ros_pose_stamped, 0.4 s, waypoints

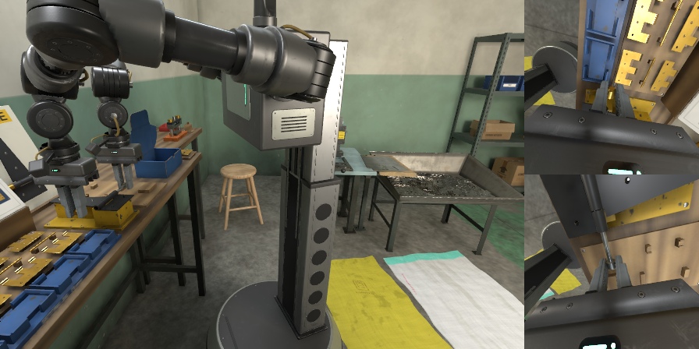R 461 -76 64, 0 0 -100, 91 -41 0, 15. L 549 113 89, 0 0 -100, 91 -42 0, 15. Base. Camera 371 782 396, -35 -86 -37, -93 37 0
right_pose: {position: {x: 0.4610, y: -0.0756, z: 0.0636}, orientation: {x: -0.840, y: -0.542, z: -0.001, w: 0.001}}
right_gripper: {position: 0.0147}
left_pose: {position: {x: 0.5487, y: 0.1131, z: 0.0889}, orientation: {x: 0.843, y: 0.538, z: 0.000, w: 0.001}}
left_gripper: {position: 0.0150}
base: {forward: 0.0000, left: 0.0000, turn_left: 0.000}

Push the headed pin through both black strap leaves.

right_pose: {position: {x: 0.4770, y: -0.0418, z: 0.0636}, orientation: {x: -0.840, y: -0.542, z: -0.004, w: 0.000}}
right_gripper: {position: 0.0005}
left_pose: {position: {x: 0.5486, y: 0.1126, z: 0.0891}, orientation: {x: 0.843, y: 0.538, z: 0.000, w: 0.001}}
left_gripper: {position: 0.0000}
